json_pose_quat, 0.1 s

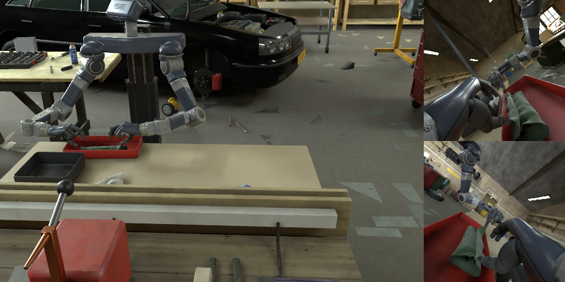R 460 -199 907, 0 68 -73, 0 73 68, 42, tips 15 19 124, 24 75 126, 6 76 125, -9 40 66, -22 40 59. L 457 -13 919, -1 -69 -73, 0 73 -69, 42, tips 15 -19 124, 24 -75 125, 6 -76 126, -10 -40 66, -21 -39 59. Base. Camera 2220 527 1744, -90 -5 -43, -5 100 -1
{"right": {"position": [0.460, -0.199, 0.907], "rotation": [0.001, 0.000, 0.931, 0.365], "gripper": 0.042, "thumb": [0.015, 0.019, 0.124], "index": [0.024, 0.075, 0.126], "middle": [0.006, 0.076, 0.125], "ring": [-0.009, 0.040, 0.066], "little": [-0.022, 0.040, 0.059]}, "left": {"position": [0.457, -0.013, 0.919], "rotation": [0.003, -0.003, -0.929, 0.369], "gripper": 0.042, "thumb": [0.015, -0.019, 0.124], "index": [0.024, -0.075, 0.125], "middle": [0.006, -0.076, 0.126], "ring": [-0.010, -0.040, 0.066], "little": [-0.021, -0.039, 0.059]}, "base": [0.000, 0.000, 0.000]}

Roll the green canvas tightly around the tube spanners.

{"right": {"position": [0.459, -0.202, 0.900], "rotation": [0.001, 0.000, 0.931, 0.364], "gripper": 0.041, "middle": [0.006, 0.076, 0.126], "little": [-0.022, 0.039, 0.059]}, "left": {"position": [0.457, -0.012, 0.915], "rotation": [0.003, -0.003, -0.930, 0.369], "thumb": [0.015, -0.018, 0.124], "middle": [0.006, -0.076, 0.125], "ring": [-0.010, -0.041, 0.066]}}
